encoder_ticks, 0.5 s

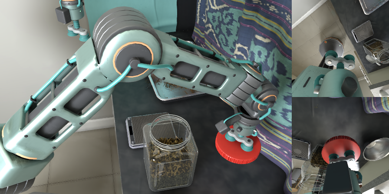R joints 142 24 -31 83 -5 -52 -26, 512 -588 182, 2 0 -100, -15 -99 0, 0. L joints 156 -14 52 77 40 -74 14, 450 -90 377, 0 0 -100, 0 -100 0, 40. Torso joints 552. Camera 11 -646 777, 59 43 -69, 58 -81 -1
3664,2324,1690,2989,1990,1452,1752,0,3824,1885,2638,2923,2500,1209,2207,40,552

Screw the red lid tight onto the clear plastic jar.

3742,2186,1558,3069,1769,1406,1260,0,3824,1885,2639,2923,2500,1210,2208,40,552
